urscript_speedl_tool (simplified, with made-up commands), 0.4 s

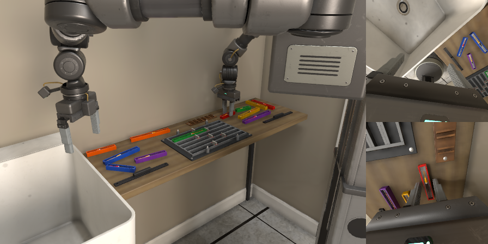R 216 580 1417, 0 100 0, -67 0 74, 31. L -282 372 739, 0 100 0, 33 0 94, 110. Base. Camera 597, -1 41 91, 100 2 0

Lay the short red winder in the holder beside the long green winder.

right: speedl(in_tool([-0.001, -0.001, 0.002, 0.00, 0.00, 0.00]), a=5)
right: rq_move(231)
left: speedl(in_tool([0.000, 0.000, 0.000, 0.00, 0.00, 0.00]), a=5)
left: rq_move(0)
set_base([0.000, 0.000, 0.000])
